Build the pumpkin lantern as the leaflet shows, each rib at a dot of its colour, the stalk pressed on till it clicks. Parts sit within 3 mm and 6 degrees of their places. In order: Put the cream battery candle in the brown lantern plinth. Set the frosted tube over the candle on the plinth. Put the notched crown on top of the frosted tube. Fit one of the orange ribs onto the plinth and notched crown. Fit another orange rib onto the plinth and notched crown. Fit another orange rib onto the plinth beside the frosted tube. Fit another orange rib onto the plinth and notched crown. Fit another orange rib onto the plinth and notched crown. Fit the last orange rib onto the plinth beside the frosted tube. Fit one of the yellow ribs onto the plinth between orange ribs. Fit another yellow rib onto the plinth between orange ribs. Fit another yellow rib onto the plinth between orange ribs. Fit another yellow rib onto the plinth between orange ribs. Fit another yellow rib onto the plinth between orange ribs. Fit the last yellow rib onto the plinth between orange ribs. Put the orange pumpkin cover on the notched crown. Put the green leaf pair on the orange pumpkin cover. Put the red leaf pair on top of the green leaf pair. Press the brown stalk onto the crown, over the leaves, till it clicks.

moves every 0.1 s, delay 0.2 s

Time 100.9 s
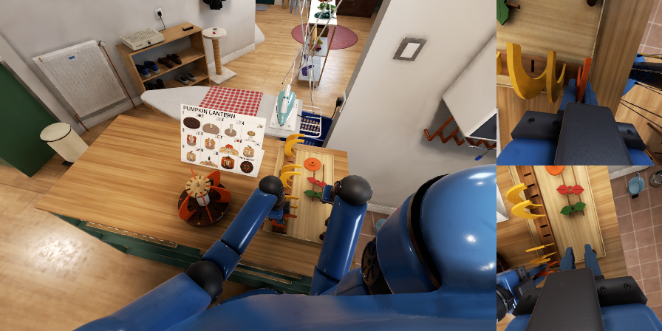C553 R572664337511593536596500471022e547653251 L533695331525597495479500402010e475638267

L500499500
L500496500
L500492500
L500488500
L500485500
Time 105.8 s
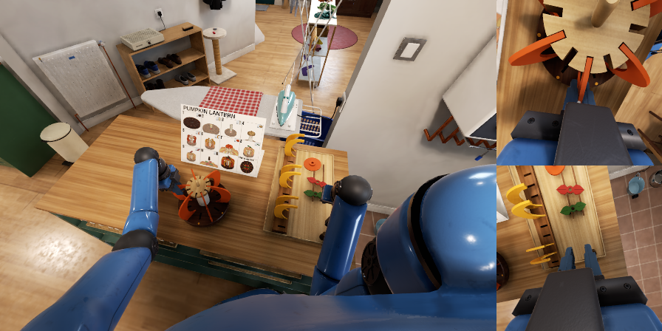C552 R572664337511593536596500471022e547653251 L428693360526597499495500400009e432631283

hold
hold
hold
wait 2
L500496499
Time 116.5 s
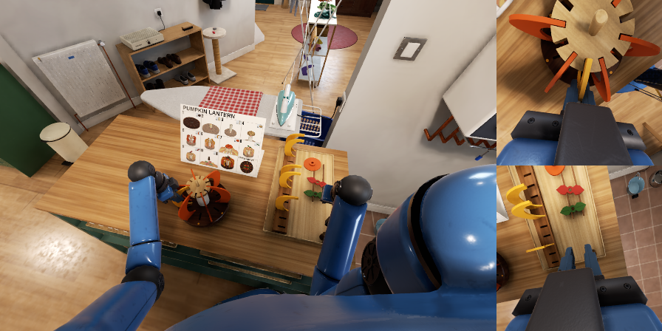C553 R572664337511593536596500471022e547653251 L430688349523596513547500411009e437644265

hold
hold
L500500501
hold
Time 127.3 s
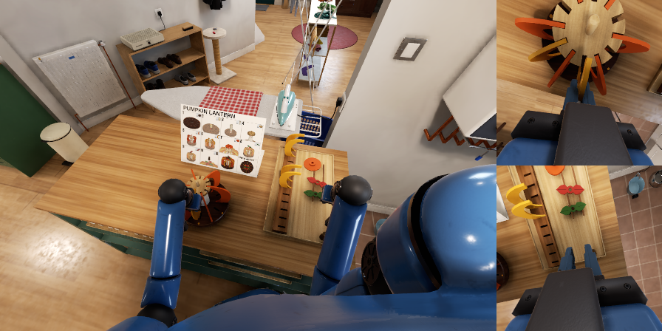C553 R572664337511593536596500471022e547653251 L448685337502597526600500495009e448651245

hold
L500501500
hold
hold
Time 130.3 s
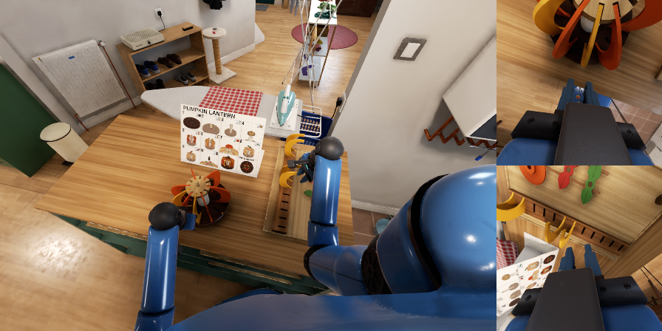C553 R550671370484597518519521404022e552649287 L445686315500596529600500500021e448653221

R483507523486524509500 L487523451505492501500
R489509515490516506500 L487523456505493501500
R495512506496507503500 L489520464504494500500
R500512501 L493513476502496500500
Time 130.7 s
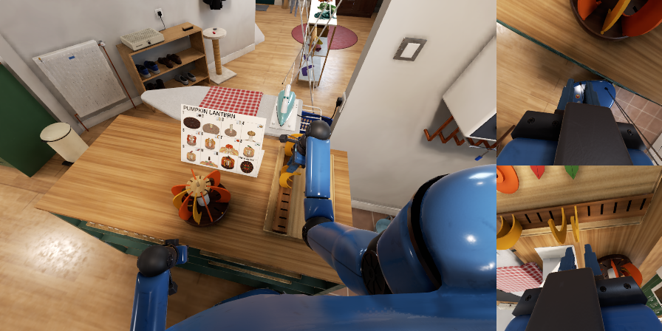C553 R542674380475597505481500402022e552643301 L440696294496593535599500511021e451647194

R501509500 L498506489
R500505500
L500500501500500500500
hold
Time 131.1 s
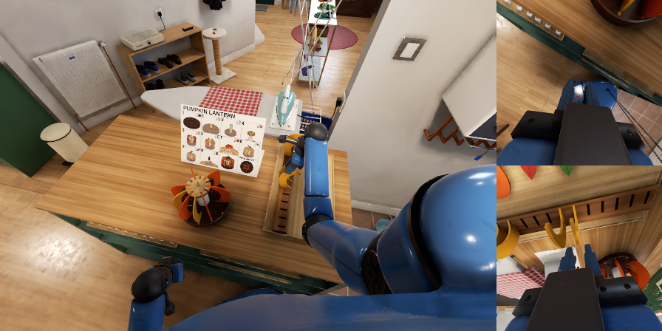C552 R542678381474597505479500402022e552644301 L438699288494593537599500515021e453644187

hold
L500500499
hold
hold
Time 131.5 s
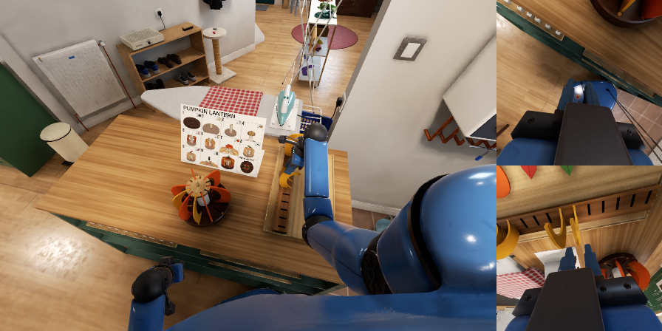C553 R542679381475597505479500402022e552644300 L438699288495593537599500515021e454644187

hold
R500500500
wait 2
R501504500
R501511500
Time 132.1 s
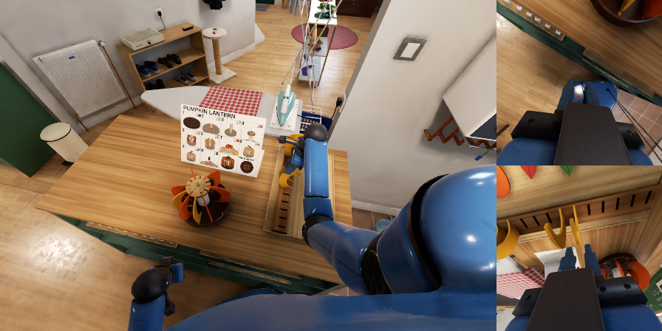C553 R542679380475597505479500402022e552644300 L438699288495593537599500515021e454644187

R501520500
R500527500
R500528500
R500524500
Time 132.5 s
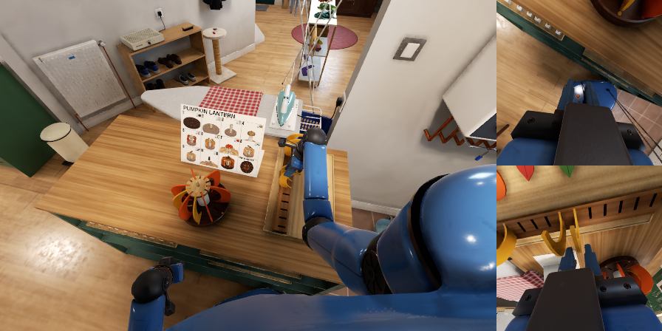C553 R542687381475597505479500402022e552644299 L438699288495593537599500515021e453644187

R500516499
R500508500
R500503500
hold
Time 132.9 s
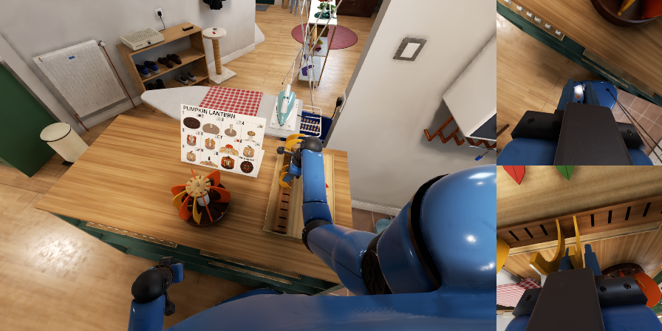C553 R542695381475597505479500402022e552645298 L438699288495593537599500515021e453644187

hold
R500499500500500500478
hold
hold
R500500500
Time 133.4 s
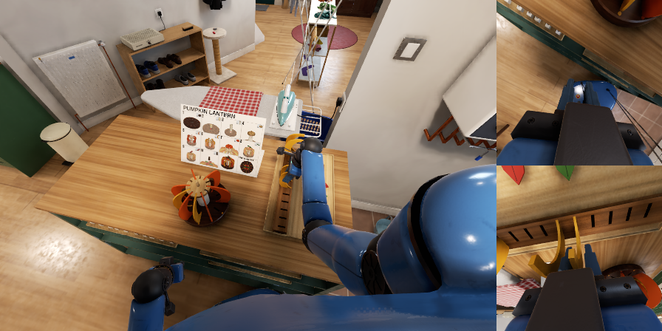C553 R542695381475597505479500402020e552645298 L438699288495593537599500515021e453644187

hold
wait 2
R500497500
R500493500
R500488500
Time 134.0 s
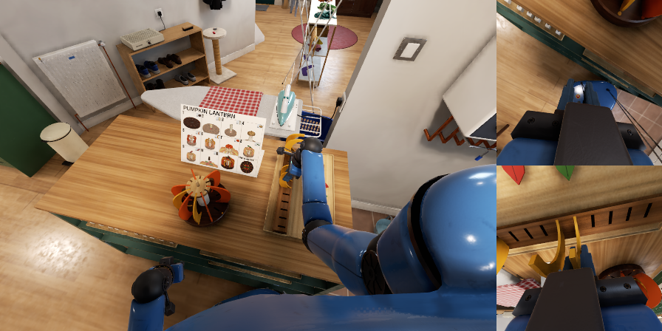C553 R542694381475597505479500402010e552645298 L438699288495593537599500515021e453644187

R500484500
R500481500
R499480500500498500500
R494481499502491499500
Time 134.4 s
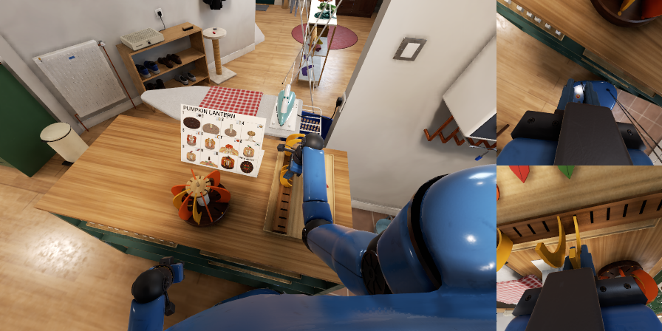C553 R542688381475597506479500402010e552644299 L438699288495593537599500515021e453644187

R488484498504483499500
R482486498506475498500
R478487498508468497500
R474489498509463496500
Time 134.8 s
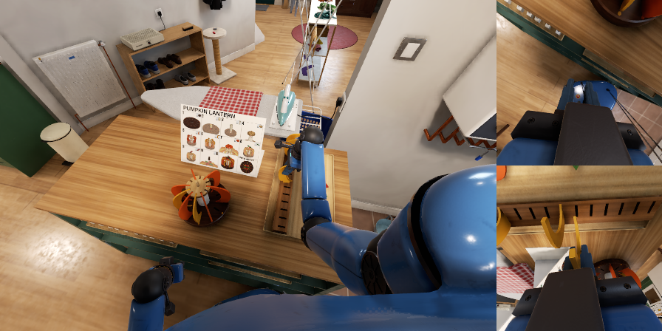C553 R537680380475597505504506400010e550644300 L438699288494593537599500515021e453644187

R471491500510459496500
R469493502511456496500
R468494503512455495500
R466494505512455494500
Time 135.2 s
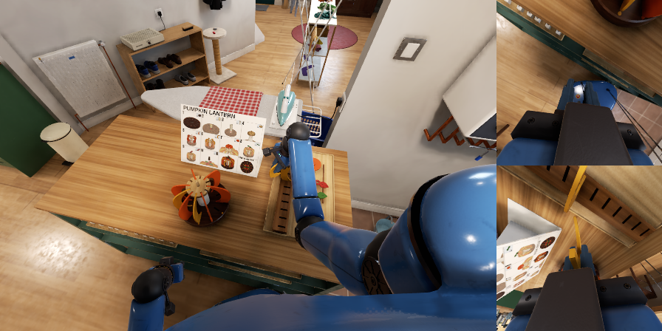C552 R524676380478597506562519423010e545644301 L438699288495593537599500515021e453644187

R465495506512454494500
R465496506512454493500
R465497507512454492500
R464497508512454492500
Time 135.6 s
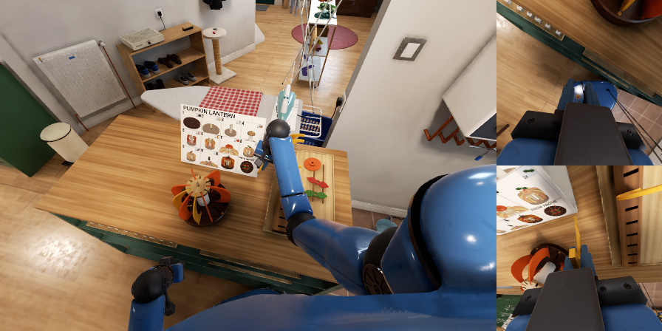C553 R509674382482598510597519486010e539642302 L438699288494593537599500515021e453644187

R464498507511454491500
R464498506510454491500
R464499506509454490500
R465500506509454489500
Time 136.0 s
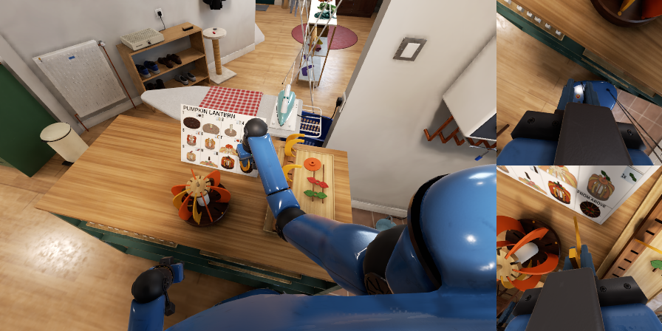C553 R493674385486598515583503555010e531639305 L438699288494593537599500515021e453644187

R466501505509454489500
R467501503508454489500
R467501502508455488500
R469502501507454487500
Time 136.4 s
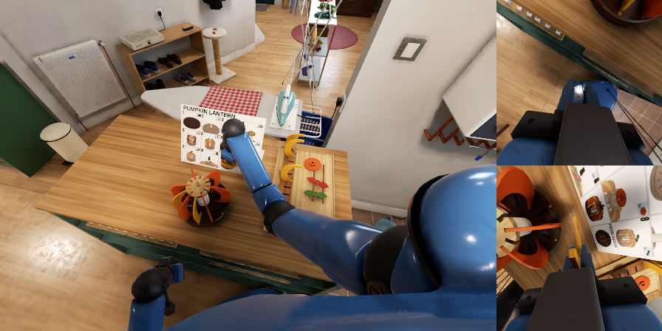C553 R478674387490598520526483595010e522635307 L438699288495593537599500515021e454644187

R470503499506454487500
R472504497504454487500
R475504496504455486500
R477505495503455486500
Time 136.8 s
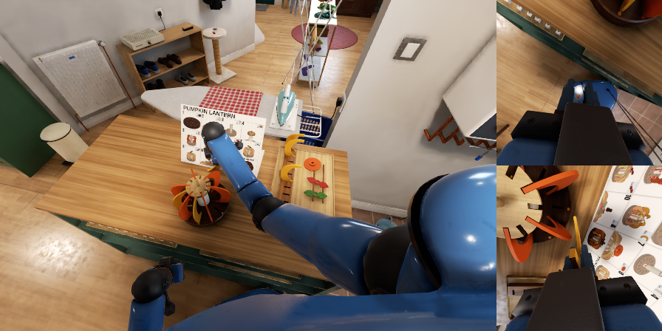C553 R464676386495597523455477586010e514630309 L438699288495593537599500515021e454644187

R479507494502457486500
R481507494501460488500
R484508493501464489500
R488509494501470491500
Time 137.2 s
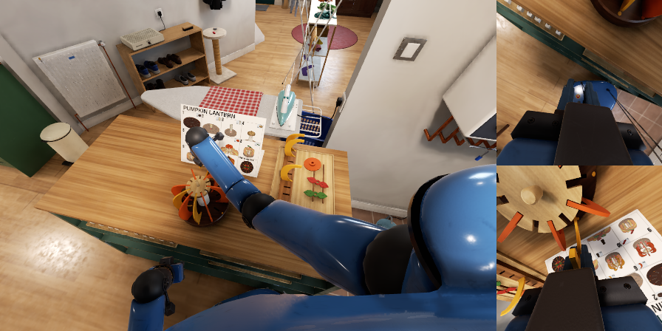C553 R455679384499597525408489538010e508626309 L438699288495593537599500515021e454644187

R491511496500478493500
R496512498500488496500
R499512499
R500510499
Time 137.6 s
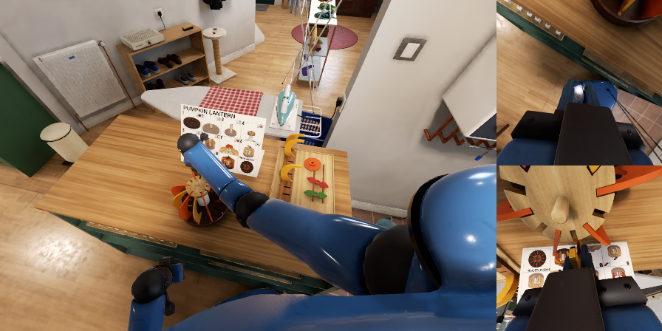C552 R451683382501597526400500505010e505625308 L438699288495593537599500515021e454644187

R500507500500500500500
hold
hold
hold
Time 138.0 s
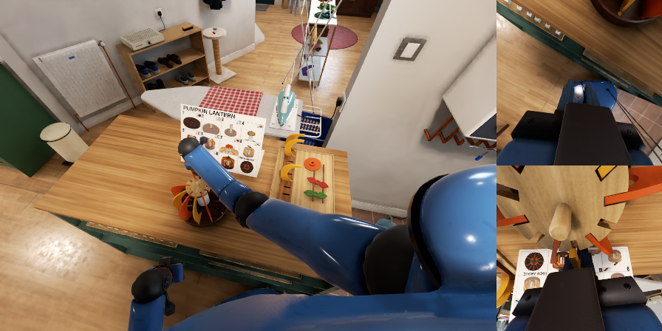C553 R450687382501597526400500504010e504625308 L438699288495593537599500515021e453644187

hold
R500503499
R499507499
R499508500
R500507500
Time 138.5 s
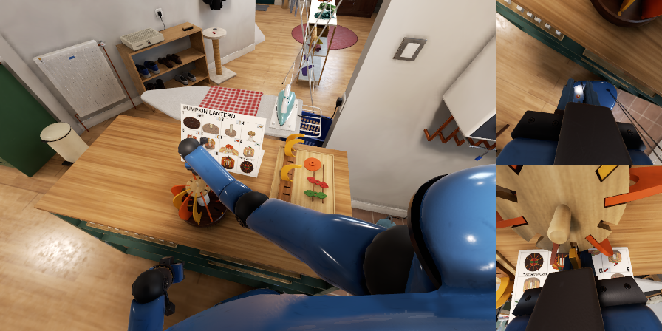C553 R450689381501597525400500505010e504624308 L438699288495593537599500515021e453644187

R501510500
R500513499
R500508500
hold
